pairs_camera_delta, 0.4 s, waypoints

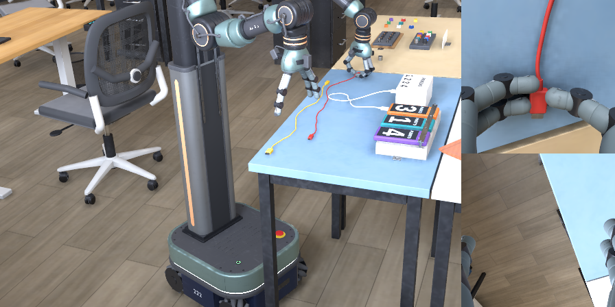R 173 -137 1596, 7 89 45, 70 -36 61, 126, tips 0 -75 146, 12 74 147, -12 74 147. L 498 -306 2401, -2 85 53, -73 -38 58, 8, tips 0 15 129, 12 -7 130, -12 -14 130. Base. Camera 839, -7 -89 -45

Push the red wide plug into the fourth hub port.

R: position x=+1 y=+0 z=+0 index index_x=+0 index_y=+0 index_z=+0 middle middle_x=+0 middle_y=+0 middle_z=+0 | L: position x=+0 y=-14 z=-9 rotation rx=+0.2 ry=+2.2 rz=+1.2 grip=-8 thumb thumb_x=+0 thumb_y=-14 thumb_z=-9 index index_x=+0 index_y=+12 index_z=-7 middle middle_x=+0 middle_y=+13 middle_z=-6 | base forward=+0 left=+0 turn_left=+0.0
